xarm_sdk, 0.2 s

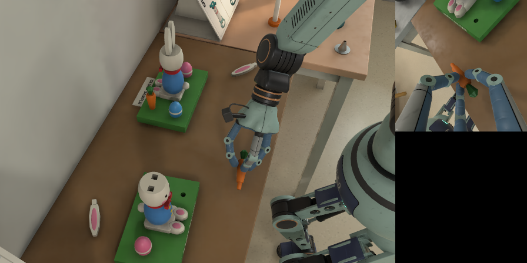R 311 24 57, 28 51 -81, 1 -85 -53, 16, tips 0 -12 144, 17 7 146, -16 7 146. Base. Camera 434 507 807, -3 -61 -79, -100 5 0
arm.set_servo_cartesian([311.0, 23.9, 56.7, -146.6, -14.2, -8.3])
arm.set_gripper_position(96)
arm.move_thumb(0.0, -12.3, 143.8)
arm.move_index(16.9, 6.8, 145.6)
arm.move_middle(-16.3, 6.6, 145.9)
base.move(0.0, 0.0, 0.0)

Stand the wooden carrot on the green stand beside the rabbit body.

arm.set_servo_cartesian([327.1, 31.0, 68.3, -156.1, -23.2, 2.3])
arm.set_gripper_position(8)
arm.move_thumb(0.0, -9.9, 142.7)
arm.move_index(5.7, 3.3, 140.7)
arm.move_middle(-4.4, 3.6, 140.9)
base.move(-0.3, -0.1, 0.0)
